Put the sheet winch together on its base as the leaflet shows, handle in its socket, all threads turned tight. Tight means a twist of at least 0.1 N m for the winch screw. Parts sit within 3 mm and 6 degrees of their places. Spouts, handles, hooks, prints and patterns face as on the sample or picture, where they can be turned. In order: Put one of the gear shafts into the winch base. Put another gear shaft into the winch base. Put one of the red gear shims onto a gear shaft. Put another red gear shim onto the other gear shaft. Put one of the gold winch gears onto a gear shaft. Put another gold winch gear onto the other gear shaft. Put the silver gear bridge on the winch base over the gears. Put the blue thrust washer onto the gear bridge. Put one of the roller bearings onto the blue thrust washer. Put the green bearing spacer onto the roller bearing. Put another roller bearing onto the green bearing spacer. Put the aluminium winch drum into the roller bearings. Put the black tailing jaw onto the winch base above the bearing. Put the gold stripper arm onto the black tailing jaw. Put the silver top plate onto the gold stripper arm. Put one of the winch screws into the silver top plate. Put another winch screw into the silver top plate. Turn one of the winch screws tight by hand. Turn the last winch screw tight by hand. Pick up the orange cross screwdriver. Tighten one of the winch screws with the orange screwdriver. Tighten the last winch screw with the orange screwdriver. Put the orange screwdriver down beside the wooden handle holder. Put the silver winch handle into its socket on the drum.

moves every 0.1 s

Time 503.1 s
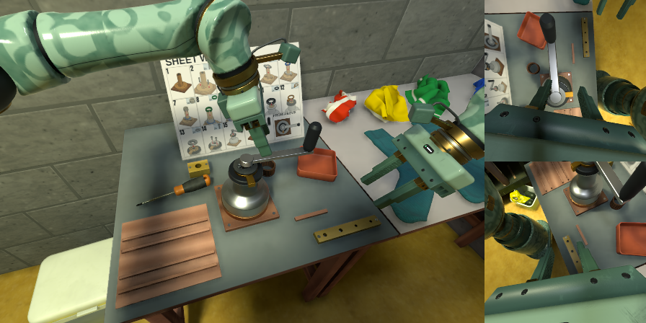C546 R559588316442581497494500600044e629545256 L510574334537593498496499400051e422529310 E506546

L492489485499516493500
L492489486499516493500
L492490486498515494500
L493492489498511495500
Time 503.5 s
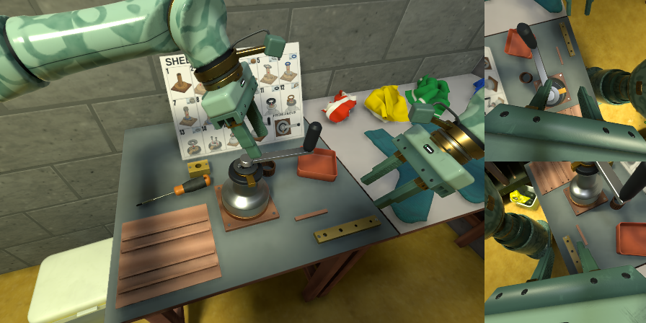C546 R559588316442581497494500600044e629545256 L506570328545589487473499404051e415531308 E506546

L495495492498508497500
L498497495499504498500
hold
L500499499500500500500
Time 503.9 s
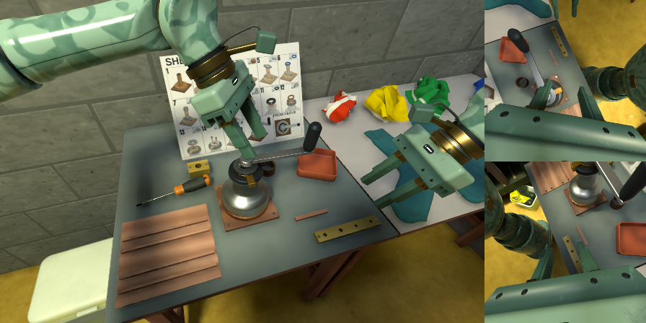C546 R559588316442581497494500600044e629545256 L505569325547587482466499406051e413531308 E506546

L500500500
L500500500
hold
hold
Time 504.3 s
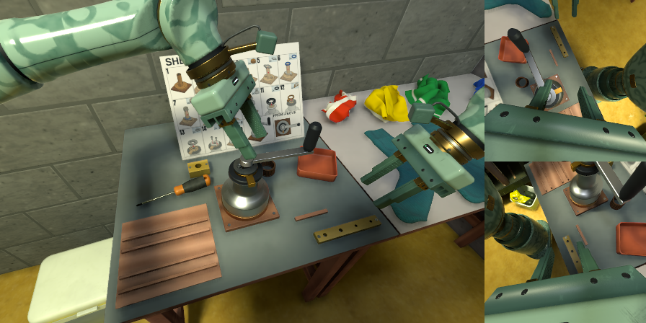C546 R559588316442581497494500600044e629545256 L505569326546587482466499406051e414531308 E506546

hold
hold
hold
hold
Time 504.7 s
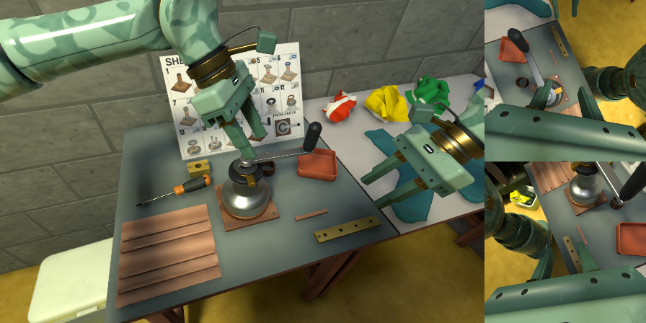C546 R559588316442581497494500600044e629545256 L505569326546587482466499406051e414531308 E506546

done
